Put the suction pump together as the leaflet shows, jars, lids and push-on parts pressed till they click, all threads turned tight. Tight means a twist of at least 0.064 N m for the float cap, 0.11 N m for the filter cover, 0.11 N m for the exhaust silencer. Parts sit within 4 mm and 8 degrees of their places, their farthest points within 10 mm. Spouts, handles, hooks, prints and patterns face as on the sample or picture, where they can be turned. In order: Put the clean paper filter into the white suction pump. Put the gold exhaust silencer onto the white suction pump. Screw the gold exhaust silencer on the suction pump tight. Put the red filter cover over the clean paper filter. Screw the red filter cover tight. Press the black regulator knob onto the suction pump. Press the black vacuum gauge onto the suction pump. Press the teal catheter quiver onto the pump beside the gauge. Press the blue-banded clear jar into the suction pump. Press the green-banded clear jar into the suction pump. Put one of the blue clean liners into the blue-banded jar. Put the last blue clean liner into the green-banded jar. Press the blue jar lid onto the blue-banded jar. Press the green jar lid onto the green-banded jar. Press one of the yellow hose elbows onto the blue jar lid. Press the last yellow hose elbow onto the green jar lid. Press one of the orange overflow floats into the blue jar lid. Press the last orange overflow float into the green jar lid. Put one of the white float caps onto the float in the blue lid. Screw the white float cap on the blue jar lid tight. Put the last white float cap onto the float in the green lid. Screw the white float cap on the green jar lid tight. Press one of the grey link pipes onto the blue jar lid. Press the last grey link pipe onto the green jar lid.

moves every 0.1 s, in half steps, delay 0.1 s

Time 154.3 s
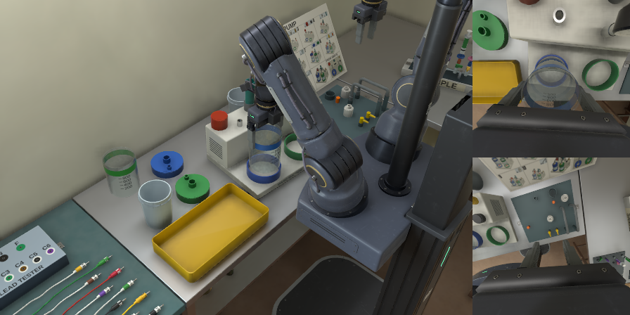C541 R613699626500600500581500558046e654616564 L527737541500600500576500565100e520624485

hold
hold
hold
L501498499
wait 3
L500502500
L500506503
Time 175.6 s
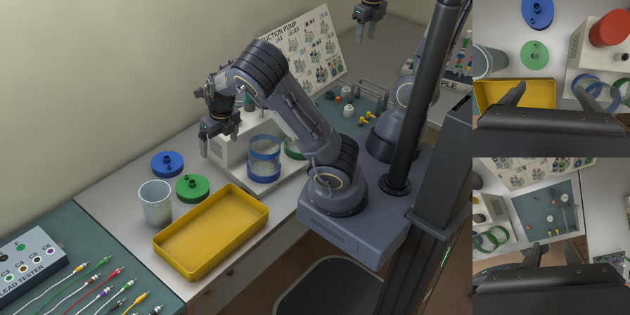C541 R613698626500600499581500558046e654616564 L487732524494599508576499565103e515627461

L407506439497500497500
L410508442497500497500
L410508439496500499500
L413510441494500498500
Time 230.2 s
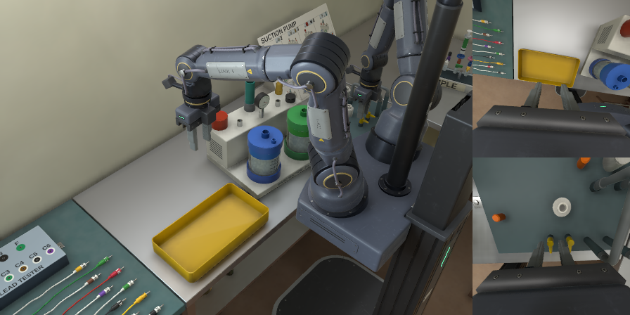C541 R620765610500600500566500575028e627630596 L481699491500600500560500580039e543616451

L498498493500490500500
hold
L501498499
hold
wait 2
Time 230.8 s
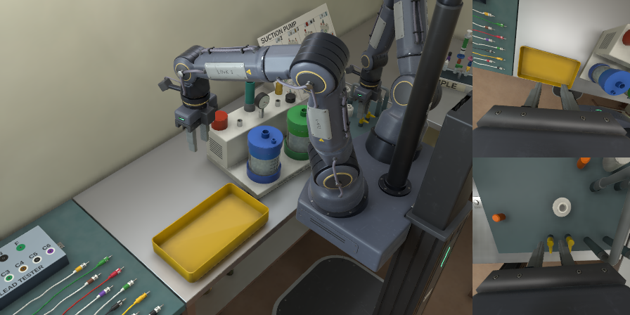C541 R620765610500600500566500575028e627630596 L480698491500600500557500582039e543616451

hold
hold
L503500500
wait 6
R501508496500506500500
R502516494500510500500
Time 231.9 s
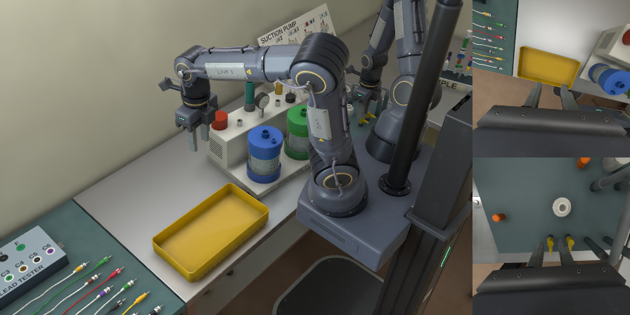C541 R620766610500600500566500575028e627631597 L481698491500600500557500582039e543616451

R501524496500508500500
R500526497
R500518497
R501506499
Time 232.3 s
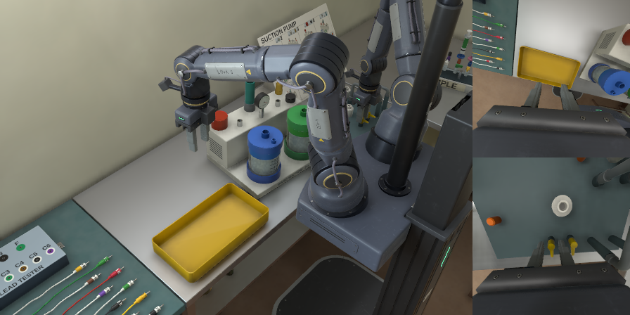C541 R620771610500600500570500572028e624635601 L481699491500600500557500582039e543616451

hold
R501498499500500500472
hold
hold
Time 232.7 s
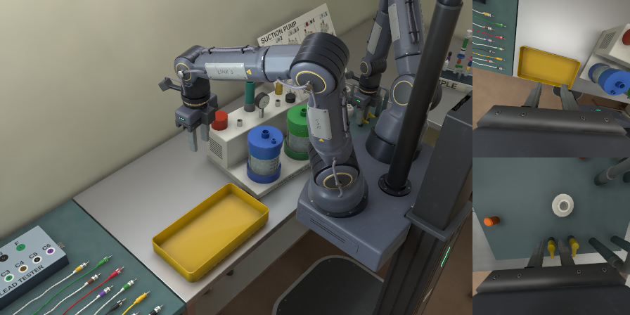C541 R620771610500600500570500572023e624635601 L481698491500600500557500582039e543616451

hold
hold
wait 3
R501484499
R501468499
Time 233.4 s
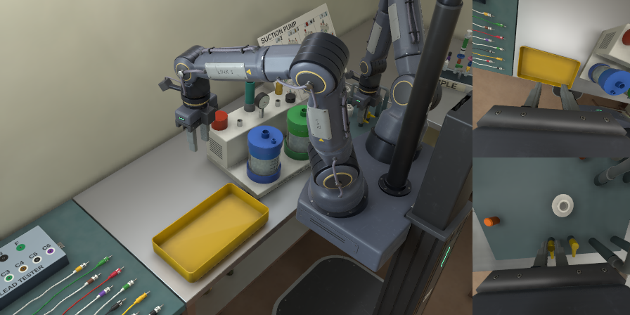C541 R620771610500600500570500572013e624634600 L481699491500600500557500582039e543616451

R501462496
R499464489500502500500
R491464468
R480466445500502500500
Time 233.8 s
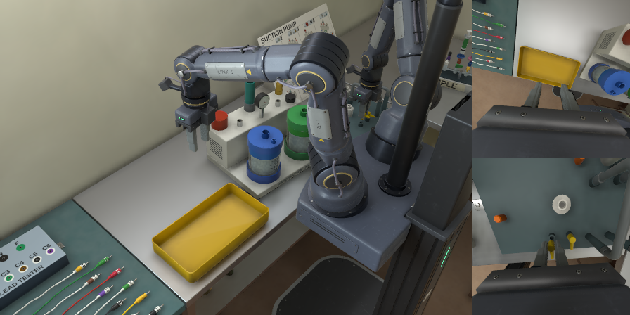C541 R620763608500600500570500571013e627627592 L481698491500600500557500582039e543616451

R469464427500504500500
R460460416
R452460412500502500500
R448460414
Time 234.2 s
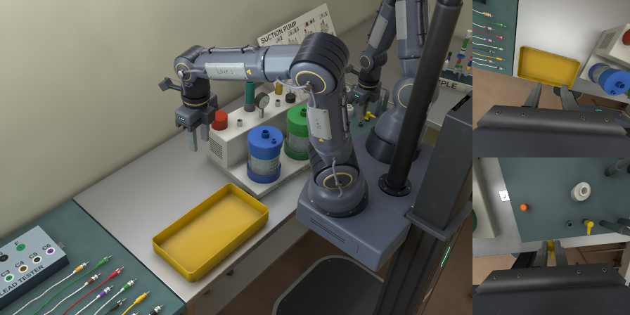C541 R612755592500600500572500569013e621619576 L481699491500600500557500582039e543616451

R446460417499502501500
R442462421e499476414
R437462423e502482419
R432460423500500500500e509486430
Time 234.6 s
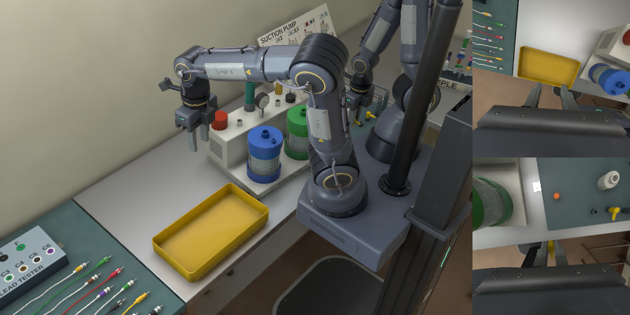C541 R600746574500600500573500568013e620613557 L481699491500600500557500582039e543616451

R428460428e511492443
R427462432499502501500e506496452
R424464435
R420462437
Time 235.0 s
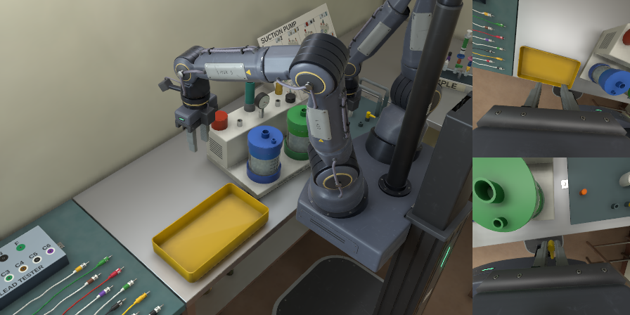C541 R584738559501600501574499567013e621612545 L481699491500600500557500582039e543616451

R416462441499500501500
R415464446
R413466450499502501500
R411466453
